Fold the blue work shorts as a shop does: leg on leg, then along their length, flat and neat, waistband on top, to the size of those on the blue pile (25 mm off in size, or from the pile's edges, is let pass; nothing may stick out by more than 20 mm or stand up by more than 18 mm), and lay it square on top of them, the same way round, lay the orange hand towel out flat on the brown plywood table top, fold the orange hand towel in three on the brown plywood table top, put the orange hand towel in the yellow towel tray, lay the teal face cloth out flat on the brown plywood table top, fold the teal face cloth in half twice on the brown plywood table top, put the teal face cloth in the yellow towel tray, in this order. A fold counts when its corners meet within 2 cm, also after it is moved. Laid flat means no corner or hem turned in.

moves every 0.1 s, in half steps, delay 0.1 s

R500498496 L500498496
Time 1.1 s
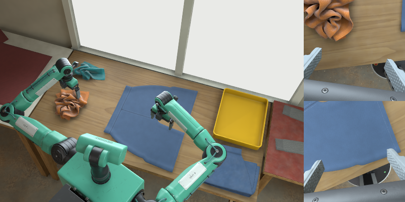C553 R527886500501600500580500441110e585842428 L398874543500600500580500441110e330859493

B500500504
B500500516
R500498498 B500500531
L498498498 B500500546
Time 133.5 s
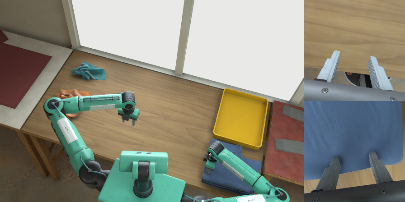C553 R596931455500600500467500406050e658871385 L481897507500600500594500466050e390841489

R498474500
R498460502500500502497
R498454504500498502500
R498454508
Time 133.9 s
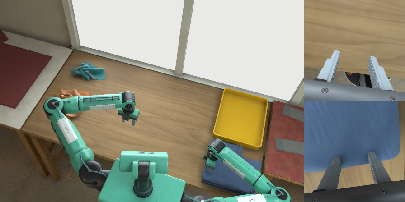C553 R596924455500600500467500405047e658869386 L481897507500600500594500466050e390841489

R494458512500496500500
R492462516500496500500
R489464520500496500500
R485466524500496500497
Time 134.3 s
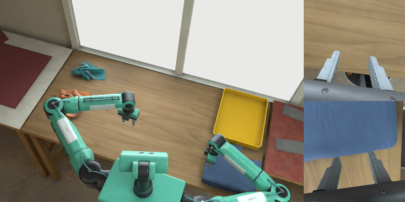C553 R594916459499600500470500405047e658867390 L481897507500600500594500466050e390840489

R481468529500496500500
R479468533500496500500
R477468537500496500500
R475470541500496500500e481490553
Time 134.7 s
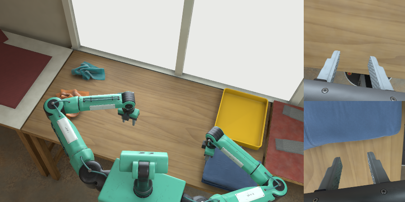C553 R590909466499600500473499404044e655865399 L481897507500600500594500466050e390840489

R471472545502496500500e478486557
R467476549502496500496
R466476553500496500500
R464478557500496500500
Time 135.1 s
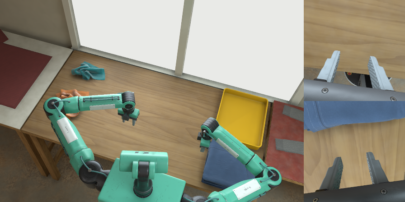C553 R583904477499600500476500403040e649863412 L481897507500600500594500466050e390840489

R460480561502496500500
R458482565502496500500
R456482569500496500500
R454484573500496500496
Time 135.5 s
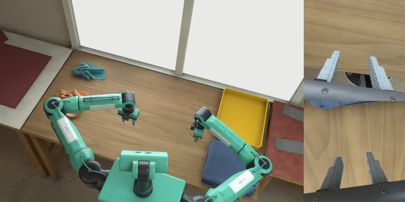C553 R574900491499600500478499402040e640861426 L481897507500600500594500466050e390840489

R450486575502496500500
R446488580502496500497
R444490586502496500500
R444494586502496500500
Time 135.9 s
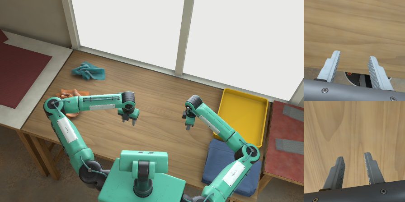C553 R563897508499600499481499402035e626859441 L481897507500600500594500466050e390840489

R450496575502496500500
R462496561502496500500
R475496541
R485498522
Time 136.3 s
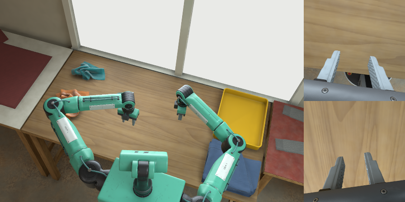C553 R554897522500600499484499401035e613857450 L481897507500600500594500466050e390840489

R494498508
hold
R502498498
hold
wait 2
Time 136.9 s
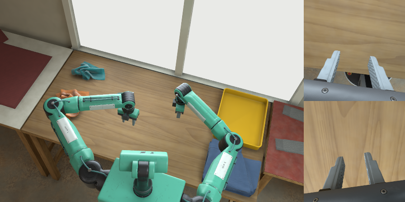C553 R553897524500600500484500401035e611857451 L481897507500600500594500466050e390840489

hold
R504498496
hold
hold
hold
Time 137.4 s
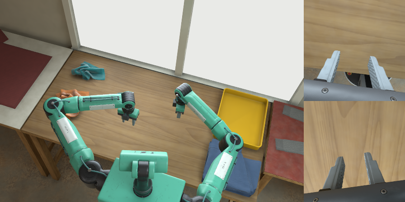C553 R553897523500600500484500401035e612857451 L481897507500600500594500466050e390840489

R508498494
R516500492500500500496
R532500485
R545500479500502500491
R561502472500504500500
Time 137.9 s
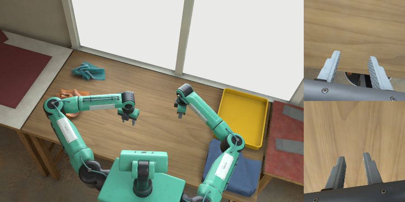C553 R558897522500600500484500401025e617857448 L481897507500600500594500466050e390840489

R573504468500504500496
R577506466500504500500
R575508466500504500495
R571512468
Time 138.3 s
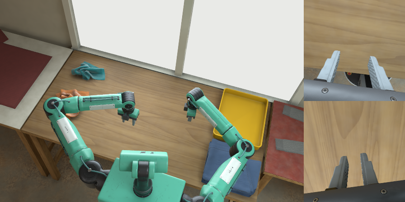C553 R573899516500600500481500402016e628858439 L481897507500600500594500466050e390840489

R569514468500504500496
R569516468
R567516468498504500496
R565518470500504500500
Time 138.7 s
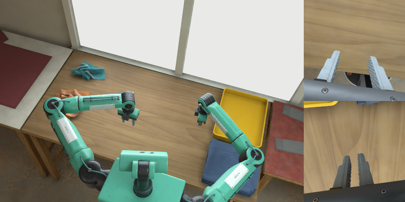C553 R588902509500600500478500402007e638860429 L481897507500600500594500466050e390840489

R563520470500504500500
R561522470500504500500
R559522470500504500493
R559524470
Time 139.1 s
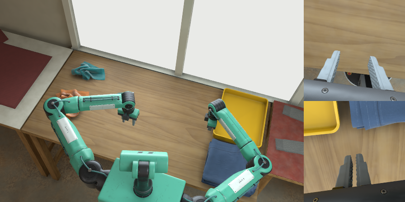C553 R601907504499600500476500403000e645862419 L481897507500600500594500466050e390840489

R557526472500502498500
R557534470
R557542470500502500500
R551552473
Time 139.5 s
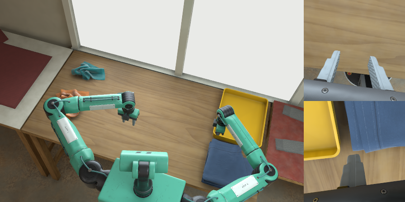C553 R614914498500600500474500403000e650865410 L481897507500600500594500466050e390840489

R541558479
R524552487
R512544492
R502530496
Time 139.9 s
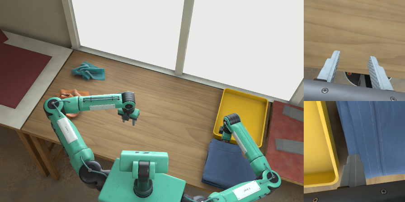C553 R621925495500600500474500404000e651869406 L481897507500600500594500466050e390840489

R500518498
hold
hold
R498498498
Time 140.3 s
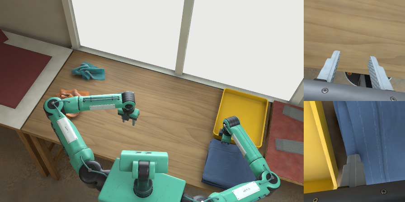C553 R621929495500600500474500404000e651870405 L481897507500600500594500466050e390840489

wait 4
R498498500
hold
hold
hold
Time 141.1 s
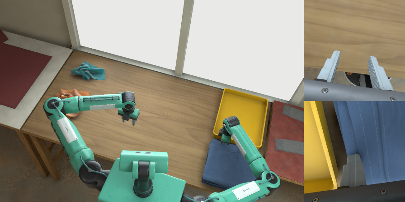C553 R621929495500600500474500404000e651870406 L481897507500600500594500466050e390840489

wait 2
R500500498
R500504498
R500506498
R500506498
R500508498
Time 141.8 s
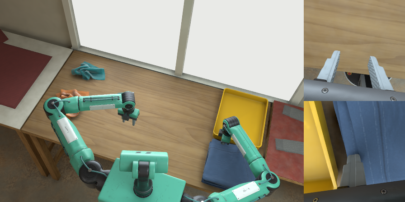C553 R621930495500600500474500404000e651870406 L481897507500600500594500466050e390840489

R498508498
R498508498
R500498498
hold
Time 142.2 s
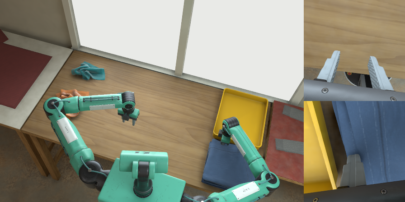C553 R621931495500600500474500404000e651871406 L481897507500600500594500466050e390840489

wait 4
R498498498
hold
R496498500
R496500500
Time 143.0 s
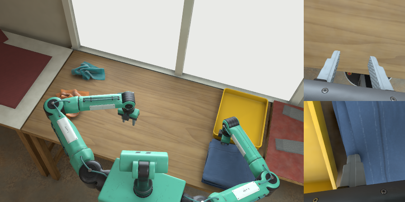C553 R621931495500600500474500404000e651871406 L481897507500600500594500466050e390840489

R494500500
R494500500
R492498500
R492498500
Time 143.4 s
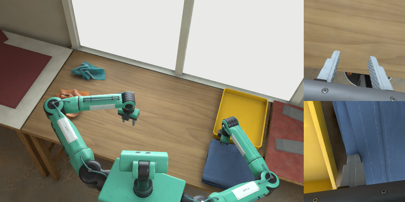C553 R620931495500600500474500404000e651871407 L481897507500600500594500466050e390840489

R492498500
R494500500
R494500500
hold
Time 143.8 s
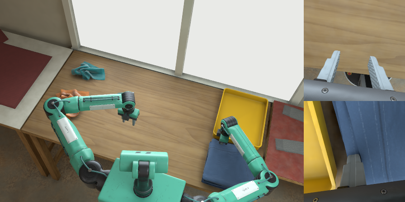C553 R619931496500600500474500404000e650871407 L481897507500600500594500466050e390840489

R496498500
hold
hold
hold
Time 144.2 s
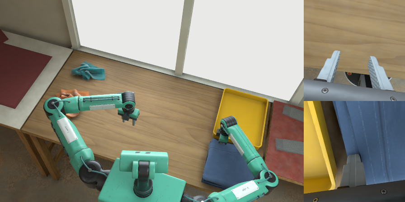C553 R618931496500600500474500404000e650871408 L481897507500600500594500466050e390840489

R500496498
R500492498
R500484496
R502476496500500498500
R506472494
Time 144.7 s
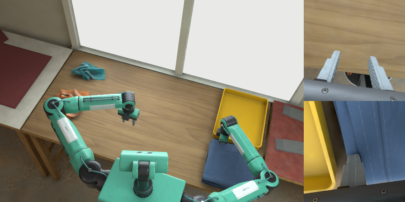C553 R618929496500600500474500404000e650870407 L481897507500600500594500466050e390840489

R510474494
R514482494
R516492492
R518498487
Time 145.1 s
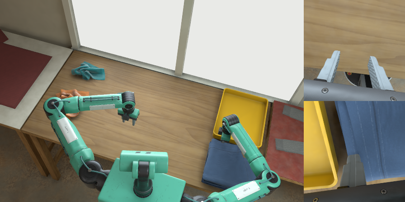C553 R621925495501600500474500404000e652868406 L481897507500600500594500466050e390840489

R522500485
R526500485
R528500485
R530500483
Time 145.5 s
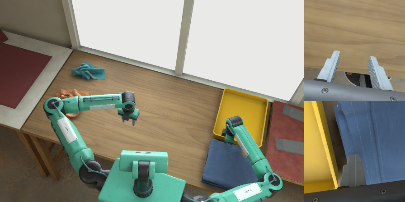C553 R626925492501600500474500404000e653868402 L481897507500600500594500466050e390840489

R534500483
R534502483
R532502483
R532502485
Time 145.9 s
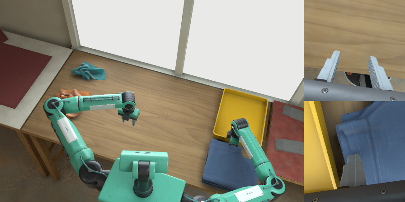C553 R634926489501600500474500404000e655868397 L481897507500600500594500466050e390840489

R532502485
R530502485
R530502487
R528504489
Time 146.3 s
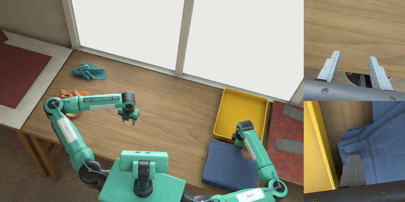C553 R640927486500600500474500404000e657867394 L481897507500600500594500466050e390840489

R528504487
R530504487
R530504487
R520506489
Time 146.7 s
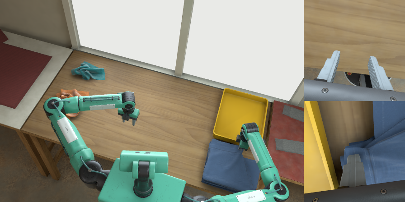C553 R647928484500600500474500404000e657867391 L481897507500600500594500466050e390840489

R510506494
R504506498
R502506498
hold
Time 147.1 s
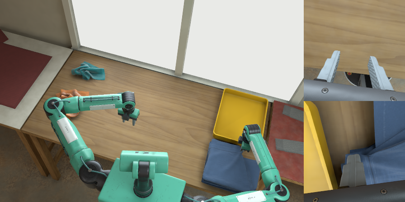C553 R648930483500600500474500404000e657868390 L481897507500600500594500466050e390840489

hold
hold
R498502498
R500506498
R500512498
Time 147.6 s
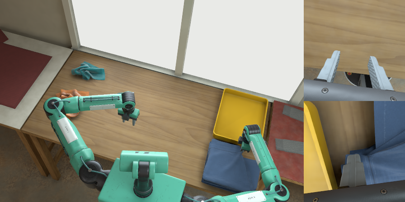C553 R648931483501600500474500404000e657868390 L481897507500600500594500466050e390840489

R498512498
R498514498
R498516498
R498518498
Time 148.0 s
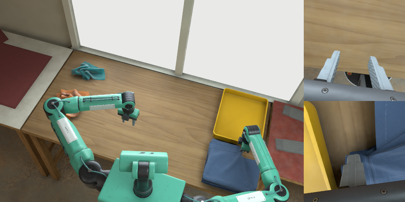C553 R649932483501600500474500404000e657868390 L481897507500600500594500466050e390840489

hold
R500520498
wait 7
R498514498
R498506498
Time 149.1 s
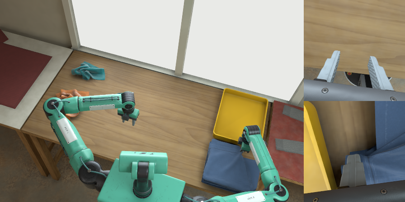C553 R648932483500600500474500404000e657868390 L481897507500600500594500466050e390840489

R498490498
R498472498
R498458498
R498454498500500500510
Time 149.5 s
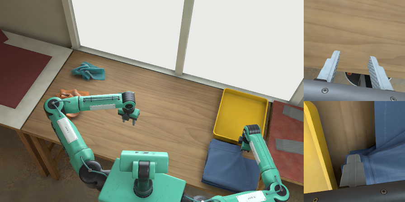C553 R648929484500600500474500403000e658867390 L481897507500600500594500466050e390840489

R496460500500498500506
R492468502
R486470504500498500506
R482470505500498500506
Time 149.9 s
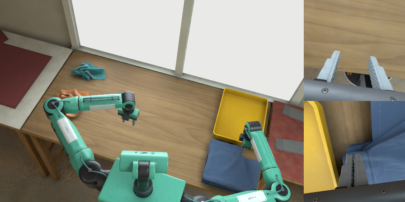C553 R648921484500600500475500403002e658865391 L481897507500600500594500466050e390840489

R478472507
R476474509500498500503
R472474511
R466474513500498500503
